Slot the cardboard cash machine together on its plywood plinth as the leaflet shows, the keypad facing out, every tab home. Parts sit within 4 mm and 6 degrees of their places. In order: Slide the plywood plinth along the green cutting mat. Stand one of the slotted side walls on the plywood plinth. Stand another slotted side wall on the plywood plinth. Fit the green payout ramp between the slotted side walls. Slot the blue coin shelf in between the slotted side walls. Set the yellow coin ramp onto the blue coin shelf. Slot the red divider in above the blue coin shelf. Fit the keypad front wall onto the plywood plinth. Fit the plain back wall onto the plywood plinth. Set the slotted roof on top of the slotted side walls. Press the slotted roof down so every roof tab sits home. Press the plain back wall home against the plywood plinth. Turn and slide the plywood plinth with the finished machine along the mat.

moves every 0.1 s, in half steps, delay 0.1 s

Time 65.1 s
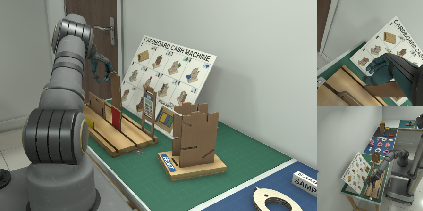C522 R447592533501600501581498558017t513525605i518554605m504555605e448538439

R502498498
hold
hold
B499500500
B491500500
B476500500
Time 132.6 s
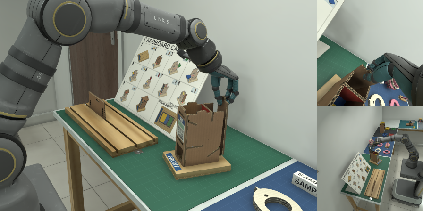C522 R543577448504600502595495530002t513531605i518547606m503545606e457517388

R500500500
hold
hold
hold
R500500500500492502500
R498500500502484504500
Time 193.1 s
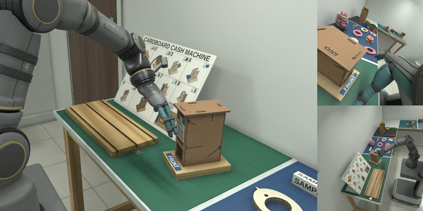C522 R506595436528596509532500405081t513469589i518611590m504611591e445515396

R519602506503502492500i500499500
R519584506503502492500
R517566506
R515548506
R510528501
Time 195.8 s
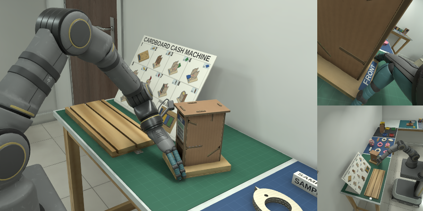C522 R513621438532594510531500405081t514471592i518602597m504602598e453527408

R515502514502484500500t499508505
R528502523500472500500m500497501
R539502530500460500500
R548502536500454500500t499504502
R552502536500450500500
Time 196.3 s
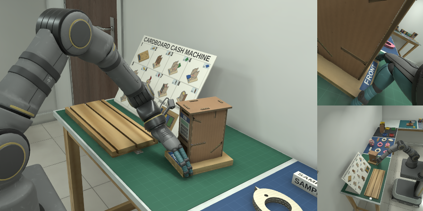C522 R518621442530594516548500412081t513475595i517603596m503602598e454527408

R552504536500452500500
R547504531500456500500
R539504526500466500500t498503502i501489505m500495502
R530502519500476498500
R521502512500484498500t498505502i501487505m501494502
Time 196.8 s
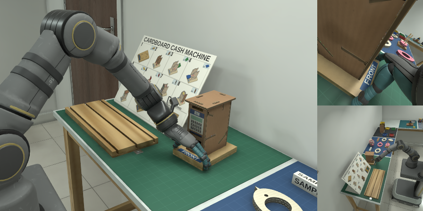C522 R526621449524594524570500429081t513475595i517602596m503602598e456528407

Rt499507503i501488506
R506504503500496500500
Rt499507503i501486506m500493502
hold
Rt499508504i501484506
R502502500t499509505i501483507m500492503
R502500500500500500500t499507504i501488506m500494502
Rt500503502i500497502m500498501
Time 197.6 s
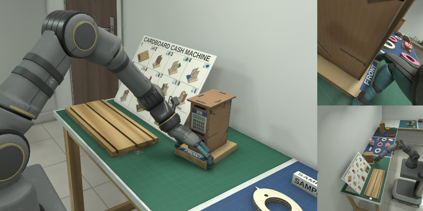C522 R527621449523594525573501431081t513476595i517602597m503602598e457528407

Rt500501500i500501499m500501499
Rt499500499i500502498m500502498
Rt499498498i500502498m500502498
Rt500498498i500502498m500502498
Rt501495496i500506495m500506496
Rt502495495i500506495m500506495
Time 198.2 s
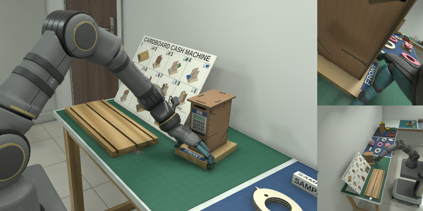C522 R527621450523594525573501432081t512472592i517607593m503606595e457528407

Rt501495495i500504496
Rt500498498
R500498498
R498490496
R495480493
R491466489
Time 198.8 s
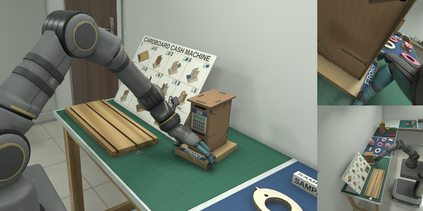C522 R527621449523594525573500432081t513468589i517610589m503611591e456527407

R484454482
R477444473
R468438464i500500501
R459434455
R453436449
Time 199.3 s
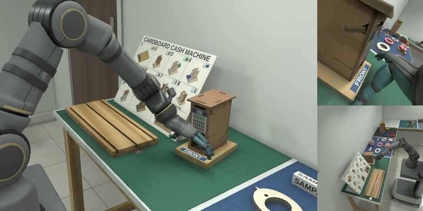C522 R522610445523594526573500432081t513468589i517611589m503611591e450519399

R452442446
R457452451
R466466462
R477478473
hold
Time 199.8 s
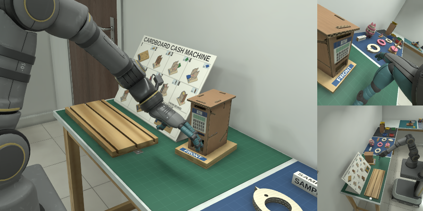C522 R513600435523594526573500432081t513468589i517611590m503611591e442511387

hold
hold
hold
hold
hold
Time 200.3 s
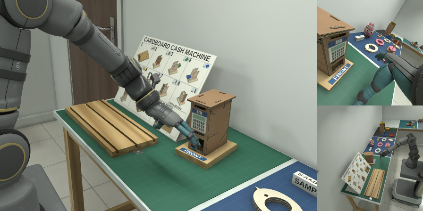C522 R512599434523594525573500432081t513468589i517611590m503611591e441511387

hold
hold
hold
hold
hold
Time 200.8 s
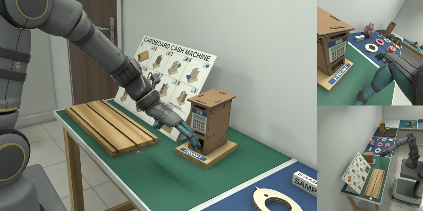C522 R512599434523594525573500432081t513468589i517611590m503611591e441511387

done
